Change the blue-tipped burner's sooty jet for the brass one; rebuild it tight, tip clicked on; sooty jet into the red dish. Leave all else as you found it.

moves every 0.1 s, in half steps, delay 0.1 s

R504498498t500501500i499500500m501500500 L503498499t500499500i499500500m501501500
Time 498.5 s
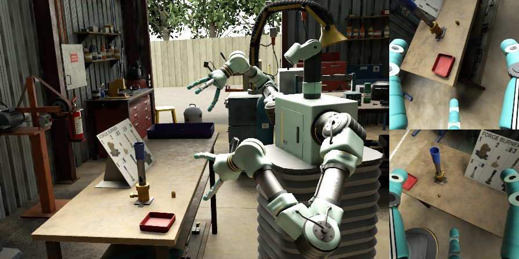C513 R498557659423561482507536593142t500418647i571541647m429541647e585555715 L505609541456551574588510546142t500582647i571459647m429459647e566622455

R502500494495504497500t500509500i492496500m508496500 L500500496502498494500t500491500i492505500m508505500
R499502487487510494500t500512500i490494500m510494500 L494506491504494483500t500488500i490506500m510506500
R495510475473520487500t500511500i491494500m509494500 L483516482505486465500t500489500i490506500m510505500
R490516463458532480500t500508499i491495499m509495499 L472526473509480444500t500492500i491505500m510505500
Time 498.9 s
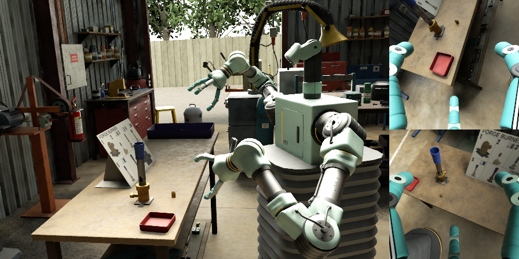C513 R497557658423562482511540591128t500428647i562536647m438536647e583554715 L504610540458553573588504548128t500572647i562464647m438464647e566621455

R488522452448540474500t500506500i491495500m509495500 L464534463509472430500t500494500i490506500m510505500
R487526446445544472500t500505500i491495500m509495500 L461536461509468423500t500495500i490506500m510506500
R486528444444546469500t500506500i490494500m510494500e446470487 L461536461507464422500t500495500i490505500m509506500e463480514
R487530439442550468500t500507500i490494500m510494500e478430479 L461538461504460419500t500493500i496502500m503502500
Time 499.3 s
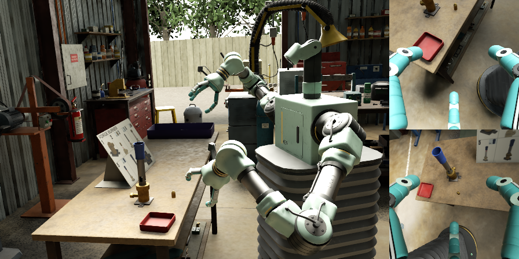C513 R495562650429568480539561569107t500436647i552530647m448530647e571554715 L498617534471565571572466561105t500564647i551471647m449470647e561618455

R489532431440556464500t500508500i496498500m504498500e488404471 L459542457501456417500t500492500i496502500m504502500
R490538420437562462500t500508500i496498500m504498500e470406465 L455544455497452412500t500492500
R488544411434568458500t500508500i497498500m503498500 L451548450493446407500t500493500i486509499m515509499
R485550405434572455500t500501500i494496499m506496499 L447550449487442406500t500500499i499501500m501501500
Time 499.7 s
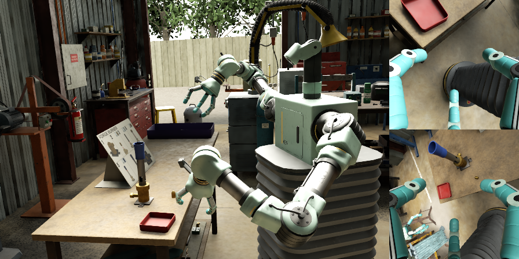C513 R492569638438575478571566524089t500446647i545526647m455526647e567540710 L490625527489575565527439575092t500555647i546473647m454473647e553614458

R486554403436572455500t500514499i477486495m523486495 L445552448482440405500t500500499i498501500m502502500
R488552407441570458500t500503500i499500500m501500500 L449550453478442412500t500500499i506496500m494496500
R492548412449564460500i505503501m495503501 L456544458474446422500t500499501m496498500
R494538427459552467500 L467534467478456438500t500499501
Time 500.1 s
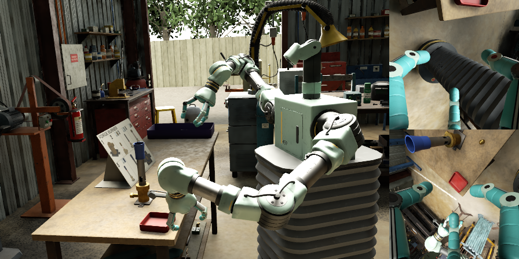C513 R489579621448581474584543467066t500454647i534519646m466519646e554526700 L481635518513581557464450579087t500554646i544475647m456475647e542604465

R498528444470538476500 L476522475482468458500
R500516467483524486500 L488512485489480476500
R502506485492512495500 L497504493
L502500497497498498500
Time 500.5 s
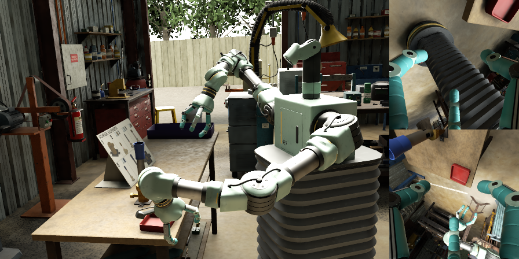C513 R488584611454584471579524443081t500451647i542524647m458524647e545521692 L477639513524582553439470573090t500553647i546473647m454474647e533597472

hold
R503496499
hold
hold
hold
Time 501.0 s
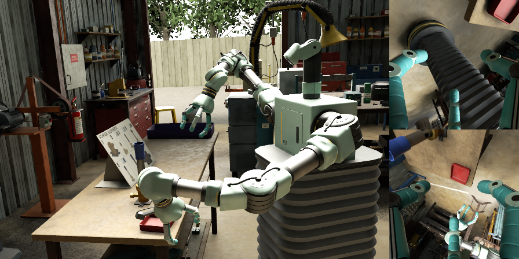C513 R489584611454584471578523442081t500451647i542524647m458524647e544521692 L477639513524582552439471574090t500553647i546473647m454474647e533596473

R506494499 L507496500
hold
hold
hold
hold
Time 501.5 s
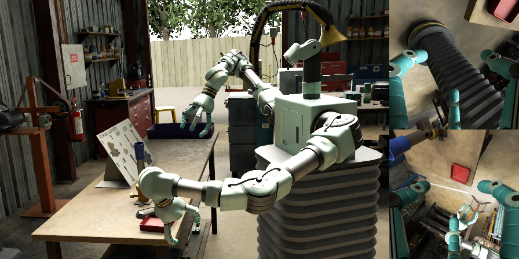C513 R489584611454584471578523442081t500451647i542524647m458524647e545521692 L477639513524582552439471574090t500553647i546473647m454474647e533596472

B501499499
B506495493
B515487482
B524477469
